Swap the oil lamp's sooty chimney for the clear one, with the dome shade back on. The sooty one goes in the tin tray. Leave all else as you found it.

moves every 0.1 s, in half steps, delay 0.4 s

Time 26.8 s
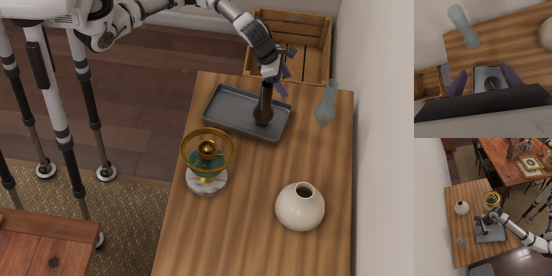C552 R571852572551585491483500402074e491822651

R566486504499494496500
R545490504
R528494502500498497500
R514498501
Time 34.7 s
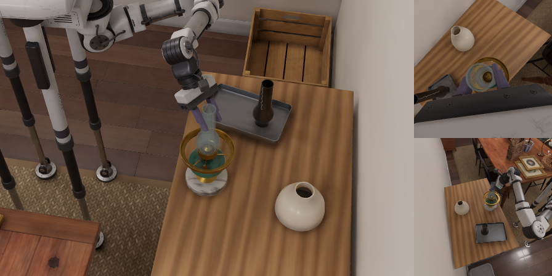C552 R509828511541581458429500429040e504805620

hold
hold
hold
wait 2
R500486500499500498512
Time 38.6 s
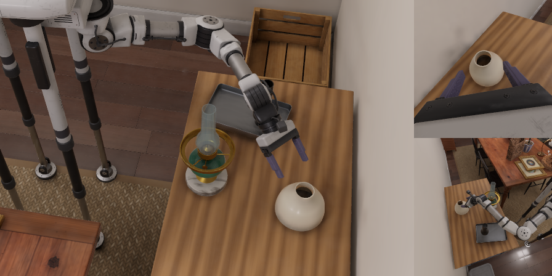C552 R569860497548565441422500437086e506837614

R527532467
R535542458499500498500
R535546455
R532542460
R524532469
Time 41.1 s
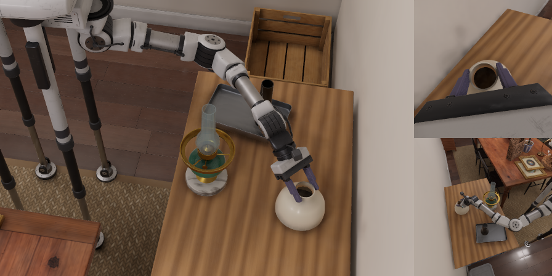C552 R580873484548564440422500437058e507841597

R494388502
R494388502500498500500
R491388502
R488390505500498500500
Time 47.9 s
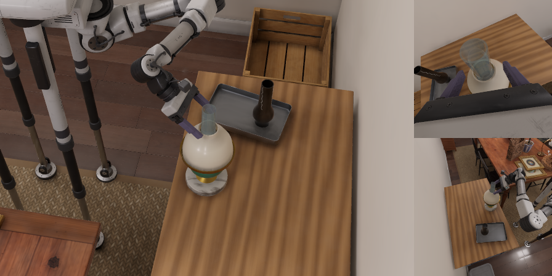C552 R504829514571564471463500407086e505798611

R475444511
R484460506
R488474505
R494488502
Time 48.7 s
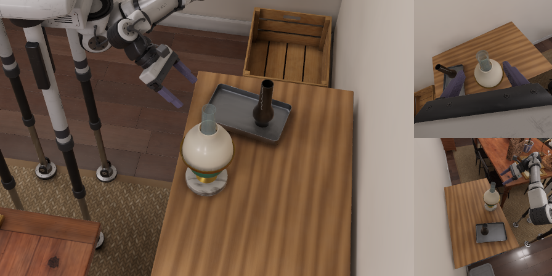C552 R492804519571564471463500407086e498781611

hold
hold
hold
hold
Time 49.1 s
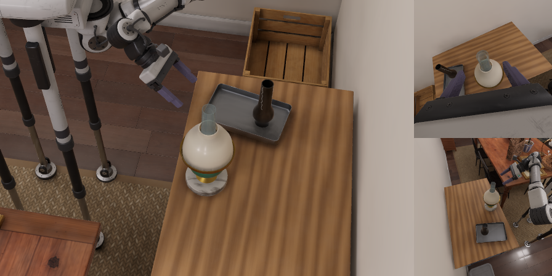C552 R492804519571564471463500407086e498781611

hold
hold
hold
hold
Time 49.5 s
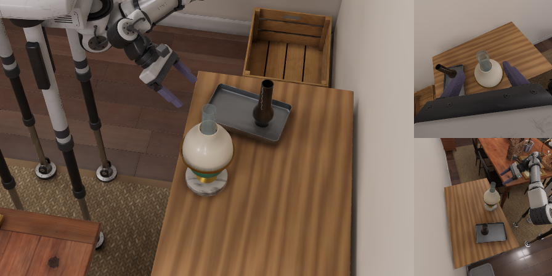C552 R492804519571564471463500407086e498781611

done
